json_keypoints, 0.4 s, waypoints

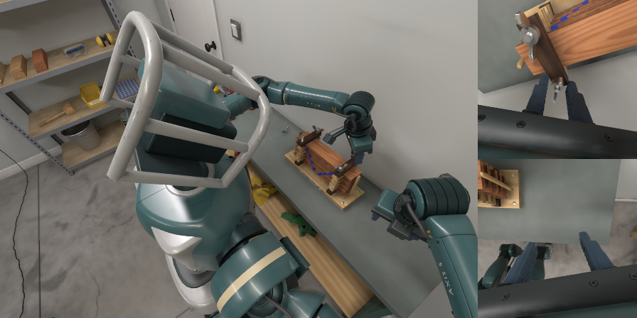R 375 -278 218, 25 7 -97, 26 -97 0, 64. L 527 -73 166, 21 -14 -97, 56 83 0, 27. Base. Camera 6 -294 750, 27 59 -76, 84 -53 -11
{"right": {"points": [345.3, -286.2, 333.6, 364.5, -237.8, 217.6, 386.4, -318.9, 217.9]}, "left": {"points": [502.1, -55.6, 281.8, 540.2, -53.4, 165.5, 513.5, -92.4, 165.7]}, "base": [0.0, 0.0, 0.000]}

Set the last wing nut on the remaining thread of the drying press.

{"right": {"points": [345.5, -286.1, 333.7, 364.8, -237.7, 217.7, 386.7, -318.8, 217.9]}, "left": {"points": [500.4, -53.1, 297.4, 539.3, -49.8, 181.2, 511.2, -90.9, 181.4]}}
